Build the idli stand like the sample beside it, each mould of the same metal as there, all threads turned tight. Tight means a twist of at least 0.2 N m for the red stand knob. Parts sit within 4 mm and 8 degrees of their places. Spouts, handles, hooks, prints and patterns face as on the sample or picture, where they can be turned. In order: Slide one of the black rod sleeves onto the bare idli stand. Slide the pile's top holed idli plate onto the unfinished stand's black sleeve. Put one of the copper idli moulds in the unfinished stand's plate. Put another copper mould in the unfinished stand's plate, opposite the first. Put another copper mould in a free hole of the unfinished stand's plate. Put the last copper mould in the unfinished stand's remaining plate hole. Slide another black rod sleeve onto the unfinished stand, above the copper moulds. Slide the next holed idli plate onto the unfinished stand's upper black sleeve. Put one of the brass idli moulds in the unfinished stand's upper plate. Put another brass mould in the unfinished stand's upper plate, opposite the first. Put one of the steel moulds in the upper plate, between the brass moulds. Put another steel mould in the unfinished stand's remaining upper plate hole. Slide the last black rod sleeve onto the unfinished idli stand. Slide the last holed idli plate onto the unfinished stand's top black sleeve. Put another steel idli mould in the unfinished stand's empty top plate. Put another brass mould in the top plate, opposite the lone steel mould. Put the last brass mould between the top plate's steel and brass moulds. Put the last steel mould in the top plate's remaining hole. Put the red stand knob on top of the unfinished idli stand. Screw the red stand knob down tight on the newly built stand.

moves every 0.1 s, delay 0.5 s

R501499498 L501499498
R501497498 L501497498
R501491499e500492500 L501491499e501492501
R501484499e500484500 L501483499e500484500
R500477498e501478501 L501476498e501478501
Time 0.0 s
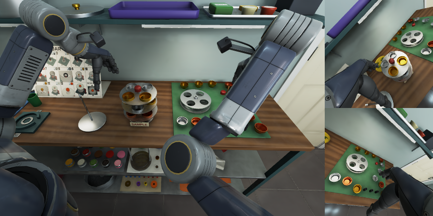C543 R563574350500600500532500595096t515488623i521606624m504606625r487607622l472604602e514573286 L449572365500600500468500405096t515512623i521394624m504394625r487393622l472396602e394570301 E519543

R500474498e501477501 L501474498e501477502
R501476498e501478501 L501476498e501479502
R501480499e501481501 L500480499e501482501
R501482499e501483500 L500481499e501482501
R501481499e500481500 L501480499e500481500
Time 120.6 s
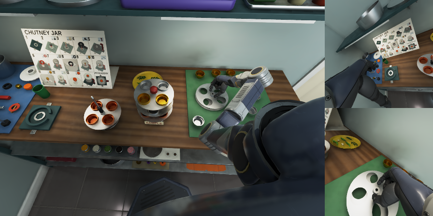C557 R568653372471595490467500594015t515526625i515567626m506544574r490540566l479539560e548625298 L372567301500600500538500408096t515512623i521394624m504394625r487393622l472396602e372565217 E478557

Rt502517494i503484493r500500497l501500497
Rt502517495m500500497r500500497
R500498499t502517495i502484494m500500497r500500497l501501497
R500490499m500500497r500500497
R500480499m500500497r500500497l500500498
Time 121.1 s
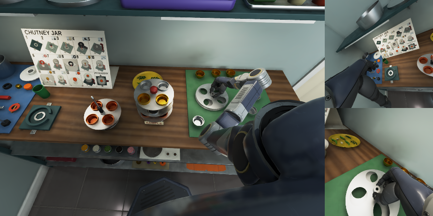C557 R568654372471595490468500595008t515529625i516561626m506544574r490540566l479539560e548625297 L372567301500600500538500408096t515512623i521394624m504394625r487393622l472396602e372565217 E478557

R498469499501499500500m500500497r500500497l500500498e498494511
R495462499
R488456498501498501500m500500497r500501498l500501498
R479455496502498501500
R469458495503497501500m500500497r500501498l500501498
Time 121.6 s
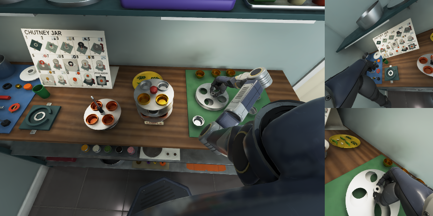C557 R568652372471595490468500595007t515530624i516560625m507544569r490540561l479540555e548625297 L372567301500600500538500408096t515512623i521394624m504394625r487393622l472396602e372565217 E478557

R463463495503496502500
R458468494504495502500
R455471493504494502500t503517495m500501499r499501499l500501499
R454475493503494502500
R454476493504494503500
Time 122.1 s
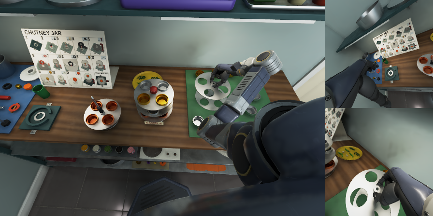C557 R561631371470595492465497594007t515530624i516560625m507544565r490541558l479541552e546622302 L372567301500600500538500408096t515512623i521394624m504394625r487393622l472396602e372565217 E478557

R453478493503494503500
R452481492502493502500
R451483492502493502500
R450484492502493502500
R450485492501493501500
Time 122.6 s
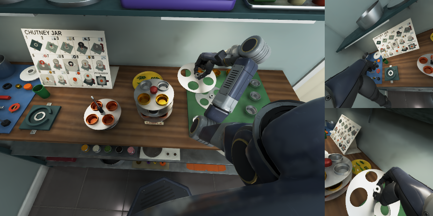C557 R537615368468595495456490589007t515530624i516560625m507545563r490542556l478542551e539622303 L372567301500600500538500408096t515512623i521394624m504394625r487393622l472396602e373565217 E478557

R450486492501493501500e480495501
R450487492501493501500
R450487492500493501500
R450486493501494501500
R450486493501495501500
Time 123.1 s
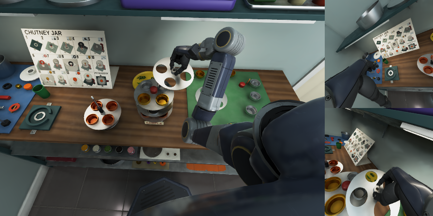C557 R510605364466594495445485582007t515530624i516560625m507545563r490542556l478542551e531621302 L372567301500600500538500408096t515512623i521394624m504394625r487393622l472396602e373565217 E478557

R451485493501495501500
R451483493502495502500
R452482493502496502500
R452482492501496501500
R453480490500496501500
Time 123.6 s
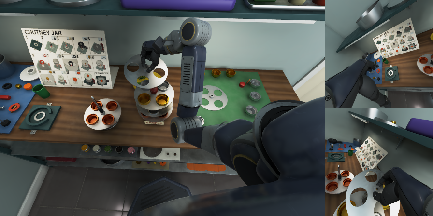C557 R481598360466594492436483575007t515530624i516560625m507545563r490542556l478542551e521618303 L372567301500600500538500408096t515512623i521394624m504394625r487393622l472396602e373565217 E478557

R454479488500496501500
R456477485499496499500
R459478481498496497500
R467489475495496494500
R476504471493496491500
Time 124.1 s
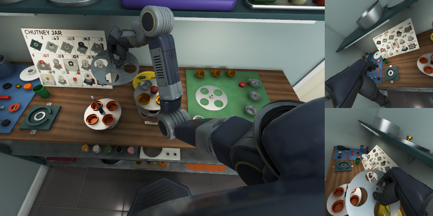C557 R454589356465593490429481568007t515530624i516560625m507545563r490542556l478542551e510611305 L372567301500600500538500408096t515512623i521394624m504394625r487393622l472396602e373565217 E478557

R486525477494497492500
R493542485496498496500
R498547492498499498500
R500542496499500499500
R501535498
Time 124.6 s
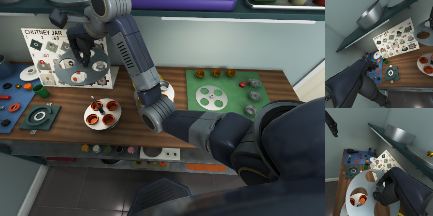C557 R432581346473595482423490563007t515530624i516560625m507545563r490542556l478542551e498598306 L372567301500600500538500408096t515512623i521394624m504394625r487393622l472396602e373565217 E478557

R501527498e507513489
R501519499e504509492
R501514500
R502509500
R502505499
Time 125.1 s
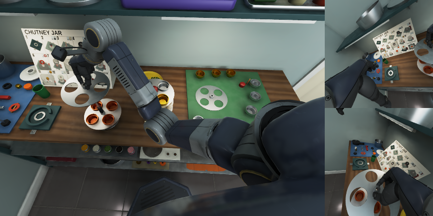C557 R428603340481595476421500562007t515530624i516560625m507545563r490542556l478542551e500607300 L373567301500600500538500408096t515512623i521394624m504394625r487393622l472396602e373565217 E478557

hold
R501499499
hold
hold
hold
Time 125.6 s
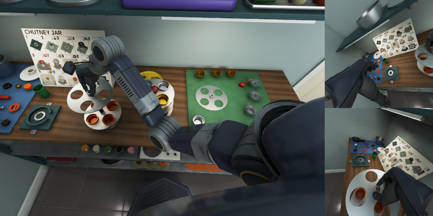C557 R428612340481595476422500562007t515530624i516560625m507545563r490542556l478542551e504612296 L372567301500600500538500408096t515512623i521394624m504394625r487393622l472396602e373565217 E478557

hold
R503499500
hold
R503498499
R502498499
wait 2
R501500500500502500500
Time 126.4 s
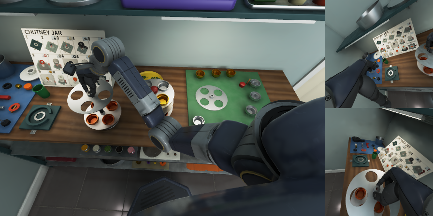C557 R428612340481595476422500562007t515530624i516560625m507545563r490542556l478542551e504612296 L372567301500600500538500408096t515512623i521394624m504394625r487393622l472396602e373565217 E478557

R500502500500504500500
R500504500500504500500
R500506499
R501506499500501500500
R502505500
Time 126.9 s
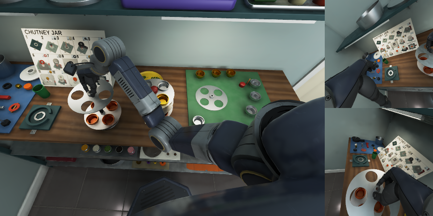C557 R429612340480595476422500562007t515530624i516560625m507545563r490542556l478542551e504613296 L372567301500600500538500408096t515512623i521394624m504394625r487393622l472396602e373565217 E478557

R502502500
hold
hold
R501507499
R501517499
